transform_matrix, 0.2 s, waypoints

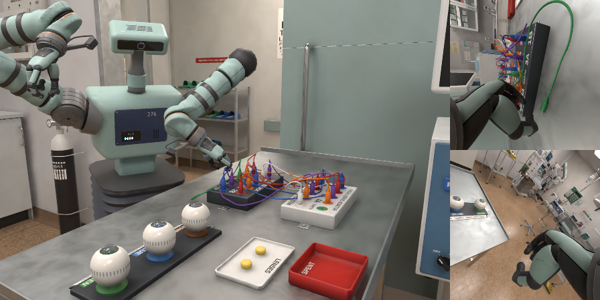R 480 -301 1141, 0 0 -100, 76 -65 0, 10, tips 14 23 90, 15 56 92, 5 36 62. L 442 160 906, -24 53 -82, -91 -41 0, 10, tips 15 -23 91, 15 -55 92, 5 -37 62. Base. Camera 1361 -317 1194, -86 46 -21, 47 88 0
right matrix: 0.645 0.764 -0.005 0.480 0.764 -0.645 0.001 -0.301 -0.003 -0.004 -1.000 1.141; gripper: 0.010; thumb: 0.014 0.023 0.090; index: 0.015 0.056 0.092; middle: 0.005 0.036 0.062
left matrix: 0.331 -0.913 -0.239 0.442 -0.747 -0.408 0.525 0.160 -0.577 0.005 -0.817 0.906; gripper: 0.010; thumb: 0.015 -0.023 0.091; index: 0.015 -0.055 0.092; middle: 0.005 -0.037 0.062
base: 0.000 0.000 0.000

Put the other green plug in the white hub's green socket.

right matrix: 0.645 0.764 -0.005 0.480 0.764 -0.645 0.000 -0.300 -0.004 -0.004 -1.000 1.141; gripper: 0.011; thumb: 0.014 0.023 0.091; index: 0.014 0.056 0.091; middle: 0.006 0.037 0.062
left matrix: 0.294 -0.917 -0.269 0.443 -0.688 -0.398 0.607 0.163 -0.664 0.007 -0.748 0.893; thumb: 0.015 -0.023 0.090
